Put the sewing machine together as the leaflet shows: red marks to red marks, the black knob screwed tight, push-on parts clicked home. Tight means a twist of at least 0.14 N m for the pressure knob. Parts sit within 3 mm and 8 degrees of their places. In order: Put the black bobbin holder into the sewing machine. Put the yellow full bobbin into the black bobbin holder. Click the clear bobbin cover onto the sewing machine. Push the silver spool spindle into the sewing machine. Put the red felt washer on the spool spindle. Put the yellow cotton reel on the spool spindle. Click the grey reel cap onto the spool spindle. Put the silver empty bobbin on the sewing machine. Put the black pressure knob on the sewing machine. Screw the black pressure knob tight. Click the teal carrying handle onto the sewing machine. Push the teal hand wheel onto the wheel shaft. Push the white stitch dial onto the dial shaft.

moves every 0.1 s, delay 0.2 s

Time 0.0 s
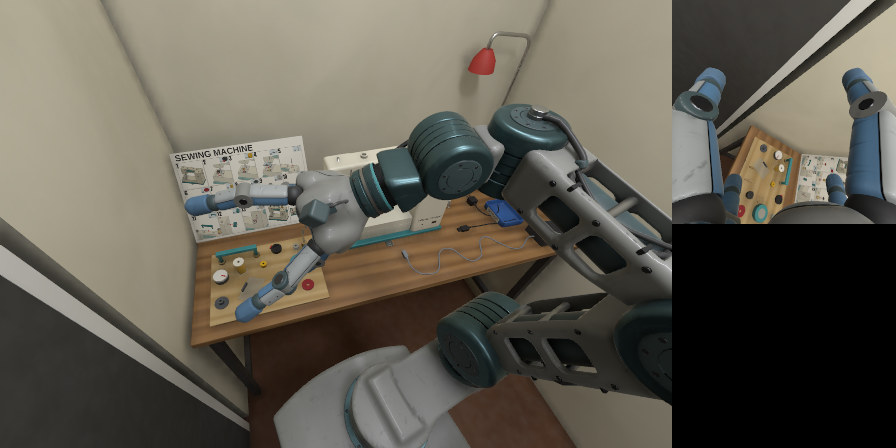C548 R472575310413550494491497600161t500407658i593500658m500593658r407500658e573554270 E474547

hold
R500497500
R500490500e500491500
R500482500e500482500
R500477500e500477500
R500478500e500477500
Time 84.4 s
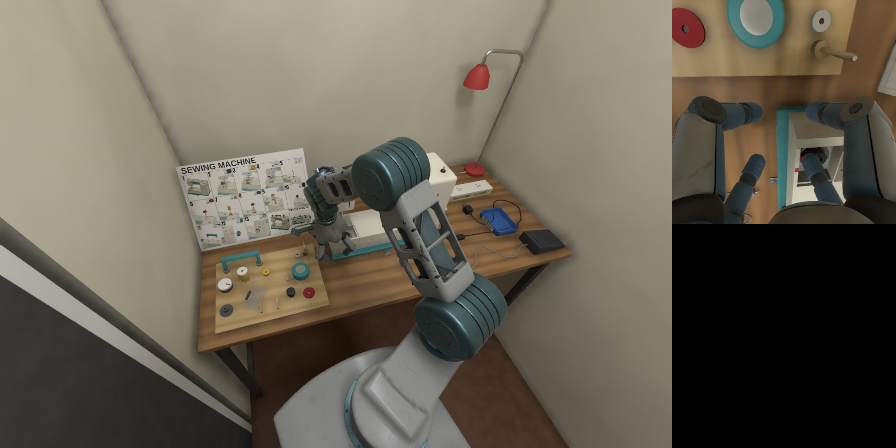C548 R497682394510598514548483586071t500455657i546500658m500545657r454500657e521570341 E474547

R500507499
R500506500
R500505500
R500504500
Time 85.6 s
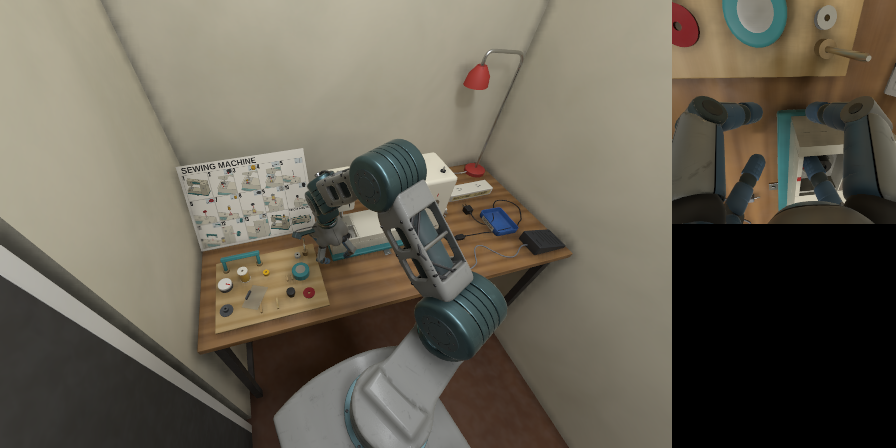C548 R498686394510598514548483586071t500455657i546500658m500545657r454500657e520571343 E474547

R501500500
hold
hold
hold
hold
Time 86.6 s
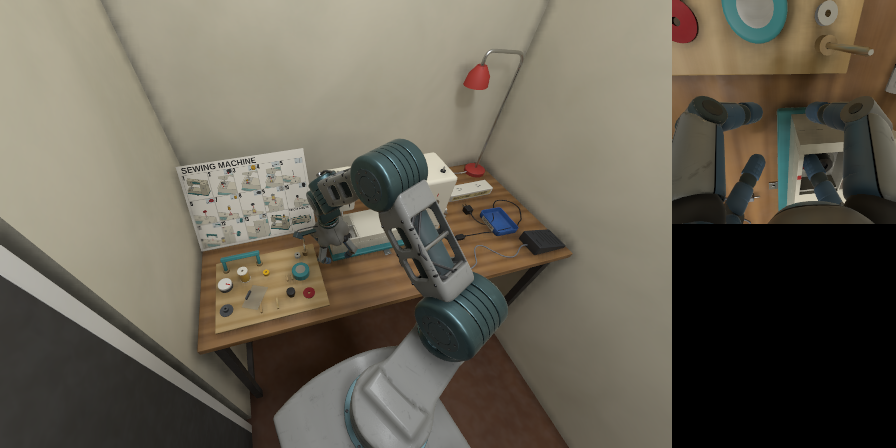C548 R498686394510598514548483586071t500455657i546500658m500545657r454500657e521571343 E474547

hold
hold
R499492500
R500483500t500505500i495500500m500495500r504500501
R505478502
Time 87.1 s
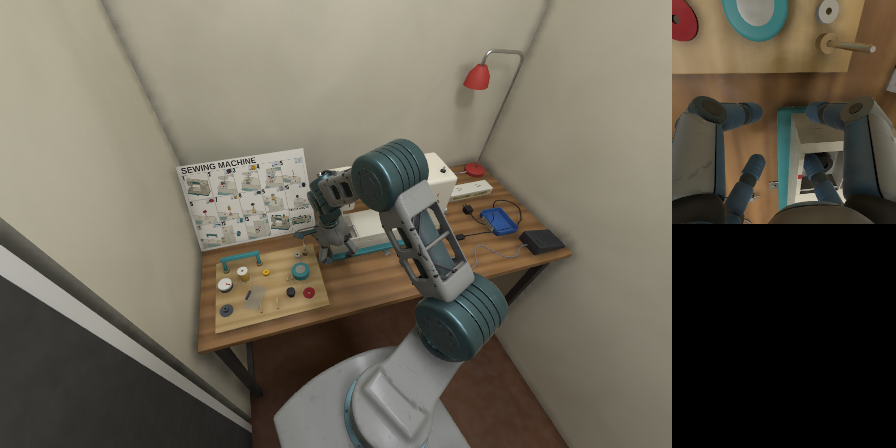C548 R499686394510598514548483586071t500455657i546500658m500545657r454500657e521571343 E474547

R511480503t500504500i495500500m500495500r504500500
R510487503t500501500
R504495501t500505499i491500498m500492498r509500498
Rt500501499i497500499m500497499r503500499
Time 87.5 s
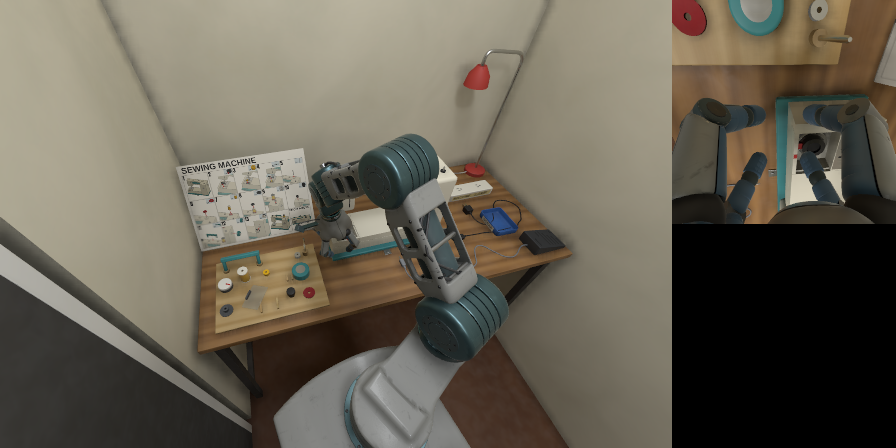C548 R501678395510598514548483586062t500460657i541500658m500541657r457500658e524567340 E474547

Rt500500501i501500500m500501500r501500500
R498499499501500500500t500503501i497500501m500498501r503500501
R492492496506499503500i497500501r503500501
R484485492512498506500t500505500i496500501r504500501
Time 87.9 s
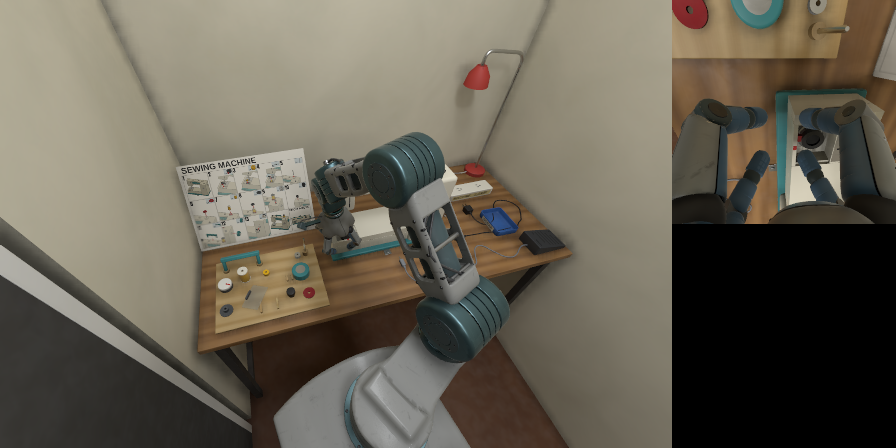C548 R502677395510598514548483586056t500461657i537500657m500537656r462500657e525566340 E474547

R476485488518496510500t500504500i496500500m500496500r505500500e509487466
R468490485523493513500t500505499i493500498m500494498r507500498e506491463
R459494482524491515500t500502500i498500500m500498500r503500500e499496466
R452497479521490515500
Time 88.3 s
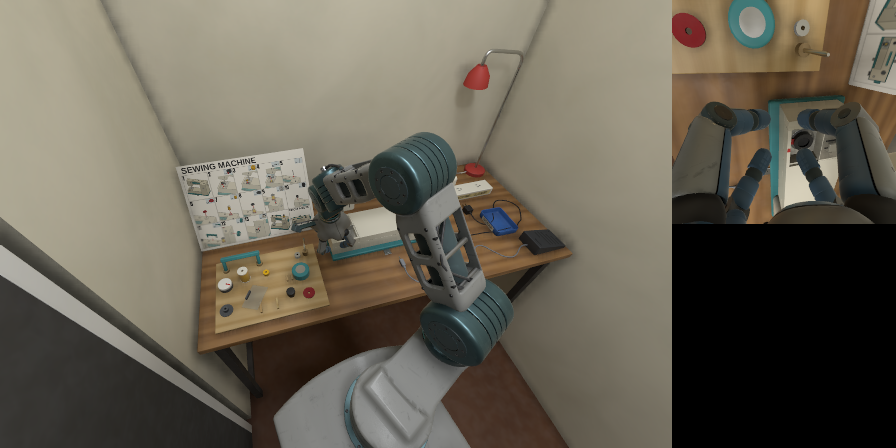C548 R495672393502595530547473584048t500467658i533500658m500534657r466500658e527562331 E474547

R445501478513489512500r499500501
R441505477505488508500i501500500
R439510478500489504500
R440514479499491501500
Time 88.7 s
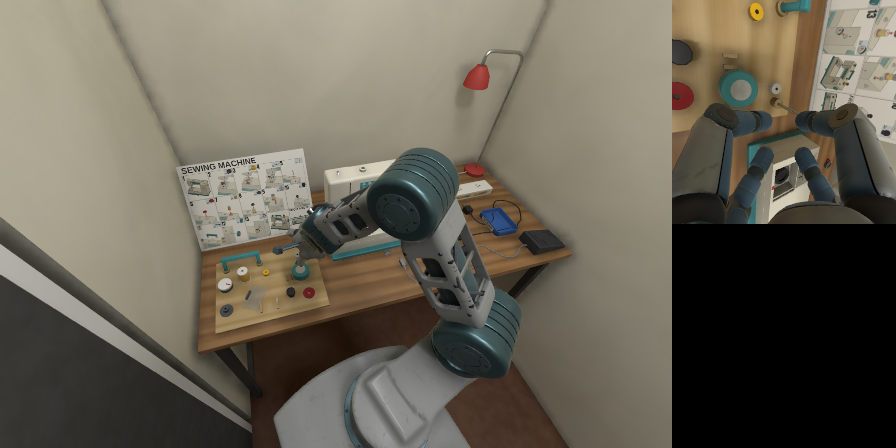C547 R472671384476581554542459581044t500469658i531500658m500532657r469500658e520563320 E474547

R443521481502494500500
R449528484505497501500e454530496
R463530490505499501500e463531495
R478527497504500501500
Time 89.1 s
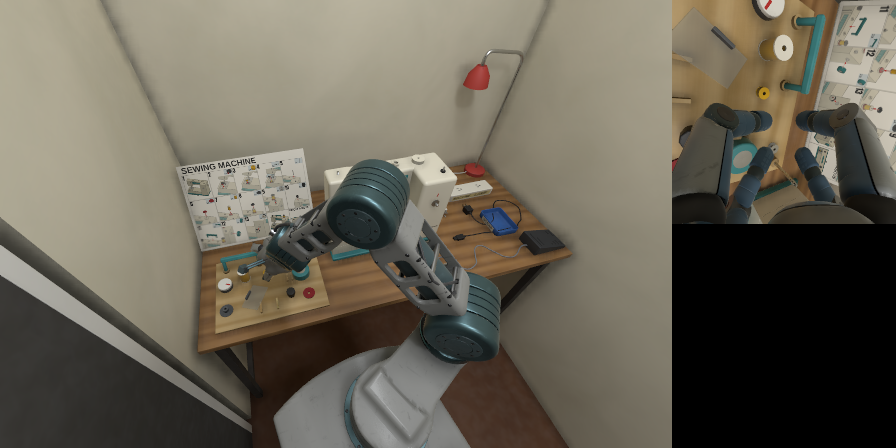C548 R447678375469580552533458585044t500469658i532500657m500532657r469500658e503572320 E474547

R491516500503500501500
R498506501
hold
hold
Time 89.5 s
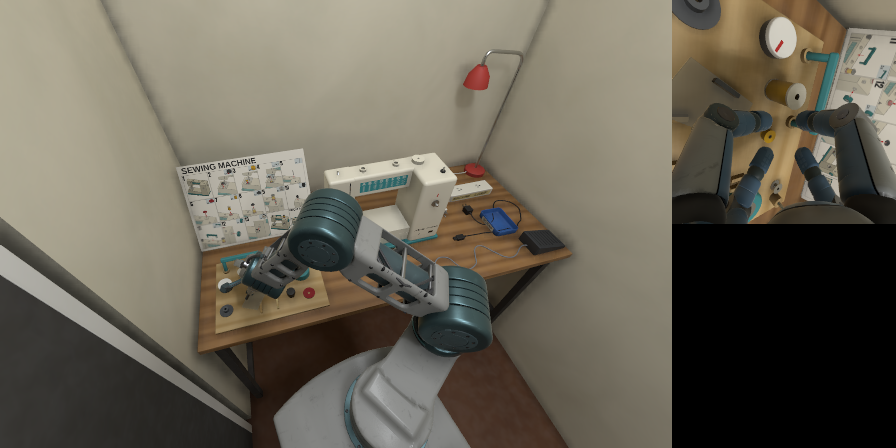C548 R439687374468577555533454583044t500469658i532500657m500532657r469500658e496579320 E474547

hold
hold
R504505508
R507510516
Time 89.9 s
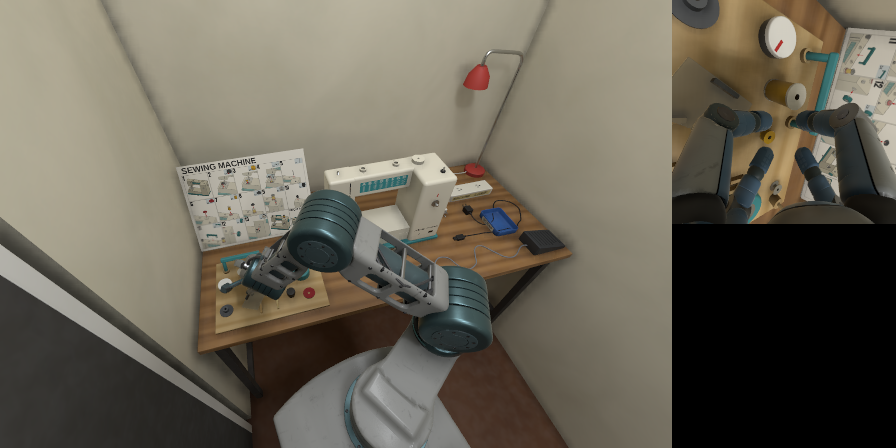C548 R438687374467576556533454582044t500469658i532500657m500532657r469500658e496579320 E474547

R507512518
R504512513
R502511508
R500511505
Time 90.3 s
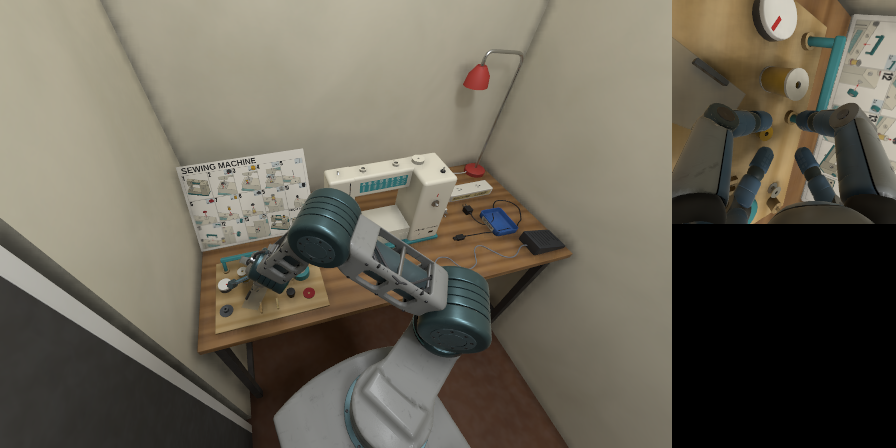C548 R441691380468576556533454582044t500469658i532500657m500532657r469500658e495582323 E474547

R499507502
hold
R500501500t500499500
Rt500504500i490500500m500489500r505500500
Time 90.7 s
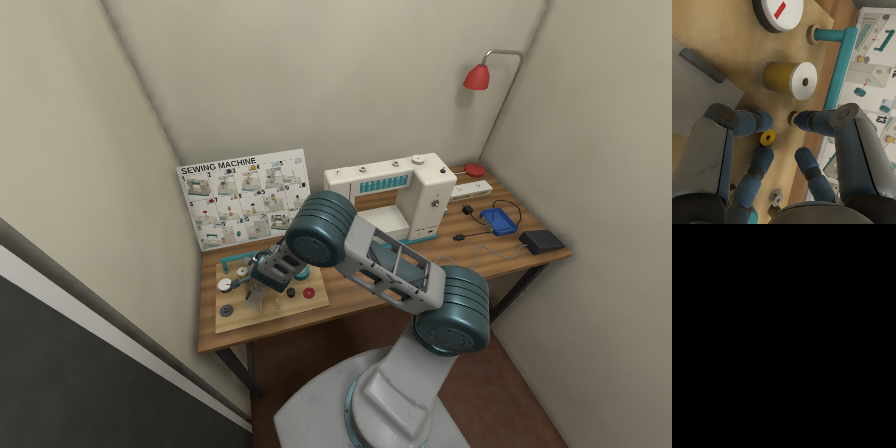C547 R441695382468576556533454582043t500470657i532500657m500532657r469500657e494585326 E474547

hold
Rt500504500i495500500m500495500
Rt500504500i496500500m500497500r505500500
Rt500504500r505500500
Rt500501500i497500499m500497499r502500499
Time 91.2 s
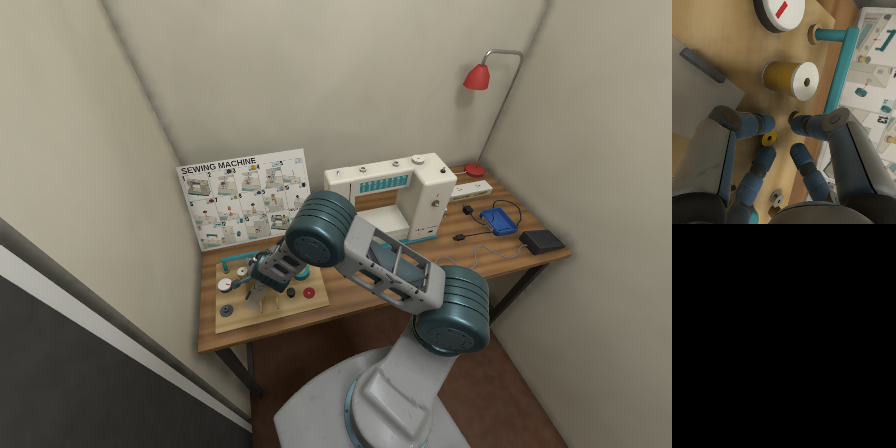C548 R441695382468576556533454582031t500474657i524500658m500523657r474500657e494585326 E474547

Rt500501499i496500498m500496498r504500498
Rt500504498i495500498m500494498r506500497
Rr505500498
hold
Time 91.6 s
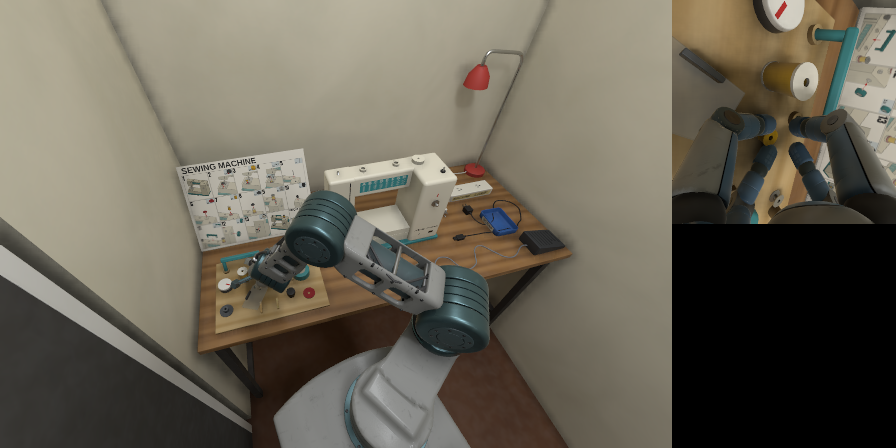C548 R441695382468576556533454582027t500475658i520500657m500521657r475500657e494585326 E474547

R500501500
R500502500
hold
R500501500
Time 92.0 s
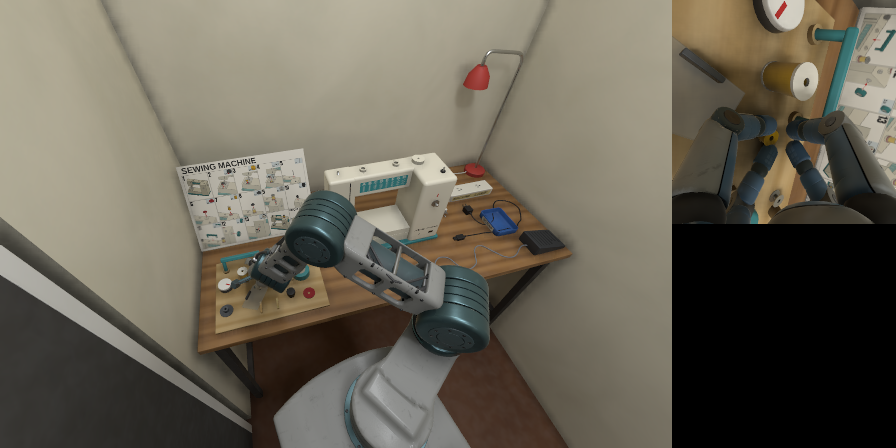C548 R441695382468576556533454582021t500476657i517500656m500516655r476500657e494585326 E474547

hold
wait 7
R500495500
R500489500
R499484500
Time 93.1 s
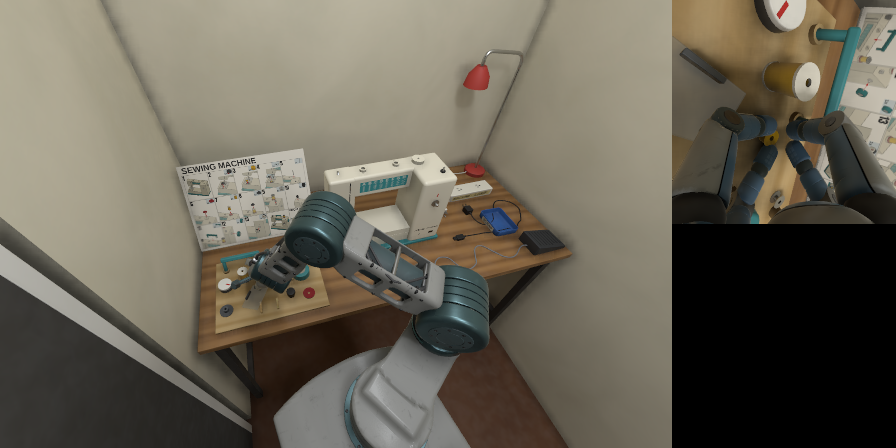C547 R441695382467576556533454582021t500476657i517500656m500516655r476500657e494585326 E474547

R500485500
R500490500
hold
hold
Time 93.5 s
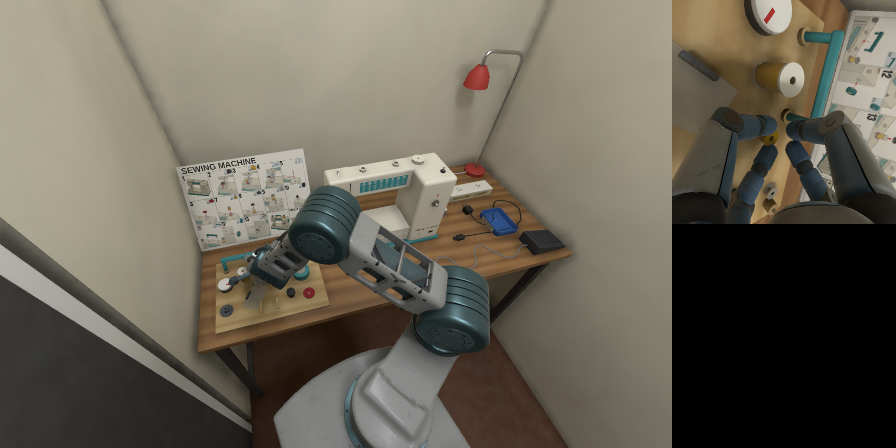C548 R441690382467576556533454582021t500476657i517500656m500516655r476500657e496581325 E474547

hold
R506486502499500501500
R515473504498500502500
R531466507496500502500
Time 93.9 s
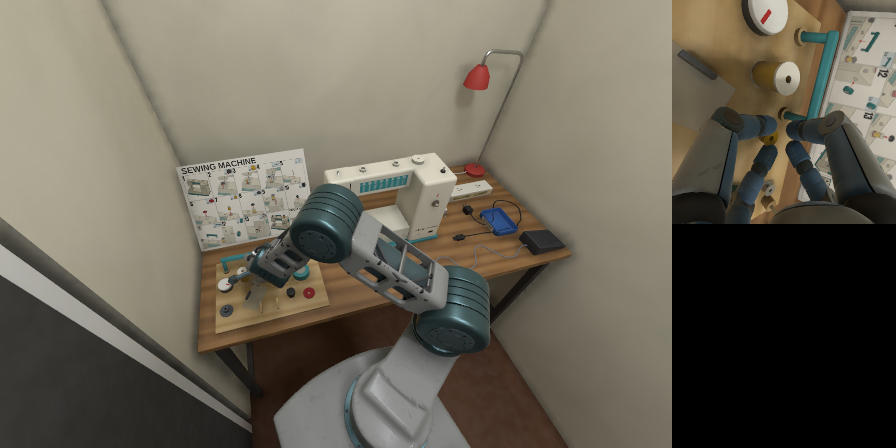C548 R441689381467577555533454583021t500476657i517500656m500516655r476500657e496581325 E474547

R545467511495501502500
R554471515496504501500
R558476516498507499500e544481493
R558482517500509497500
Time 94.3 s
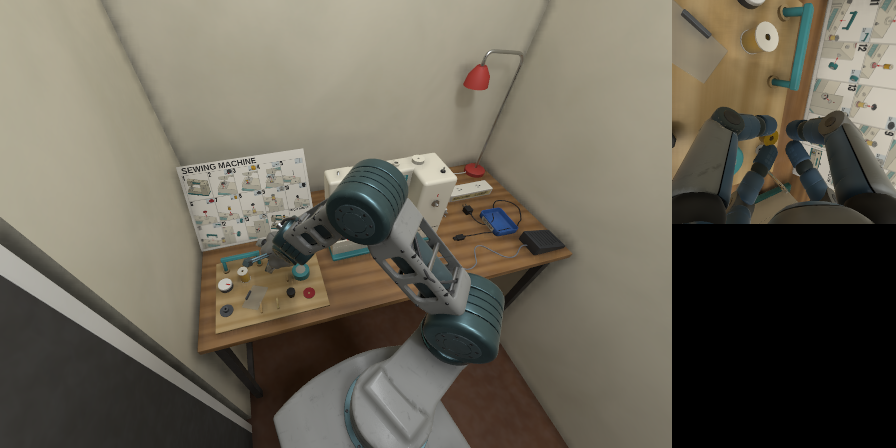C548 R455675385466578552536460584021t500476657i517500656m500516655r476500657e511569325 E474547

R559485517501510496500
R560489519502510497500
R560492520503509498500
R559497522503508499500
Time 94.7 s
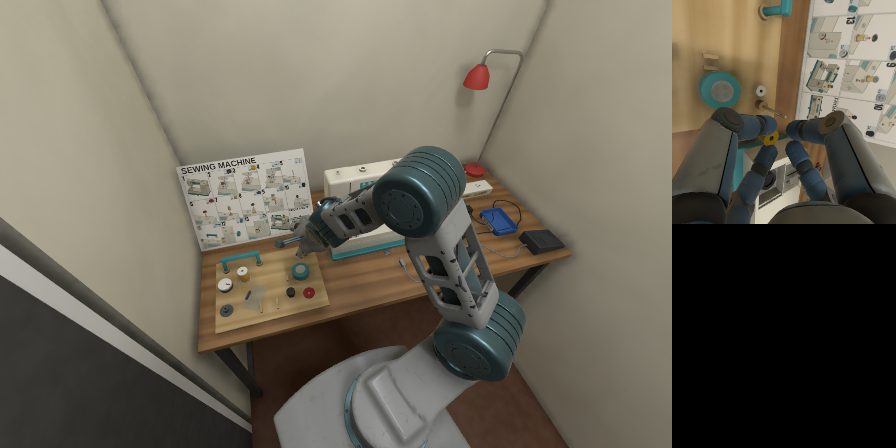C548 R480667392475579556545458579021t500476657i517500656m500516655r476500657e527562322 E474547

R555502525503506500500
R540510525502504500500
R523517523501503500500
R508521518
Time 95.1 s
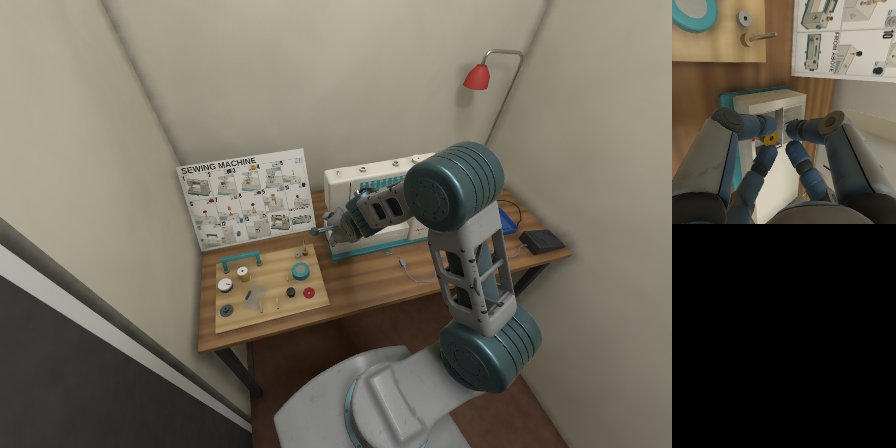C547 R506668403482577562553454572021t500476657i517500655m500516655r476500657e538561324 E474547

R500522513e494517516
R498519508
R498515505
R499508503
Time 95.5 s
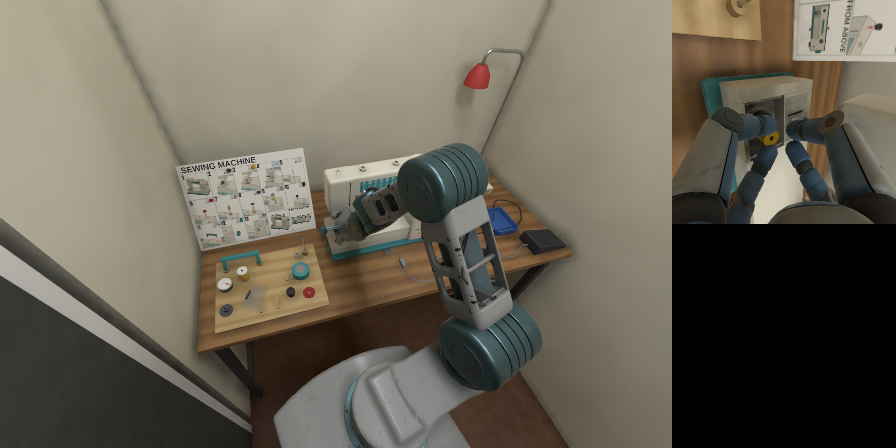C548 R508674409483577562553454571021t500476657i517500655m500516655r476500657e537564331 E474547

hold
hold
R500500499
hold
R500501501
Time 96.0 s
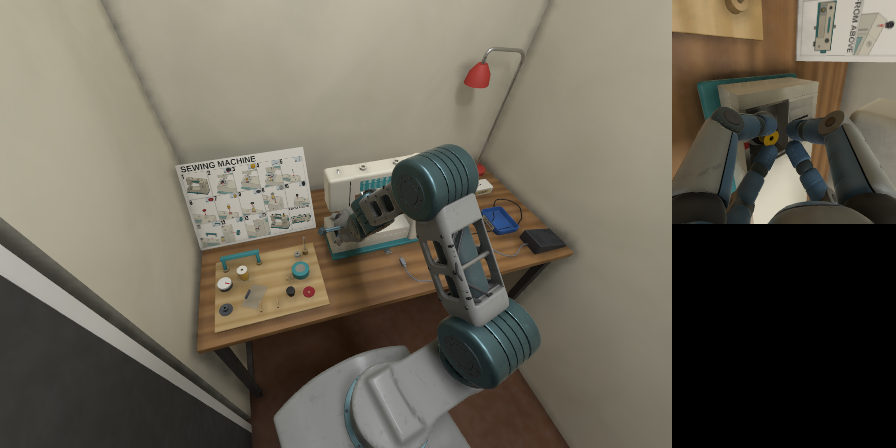C548 R507677410483576562553454571021t500476657i517500655m500516655r476500657e536567334 E474547

R499502502
R499503502
R499502501500500501500
R500501500
hold
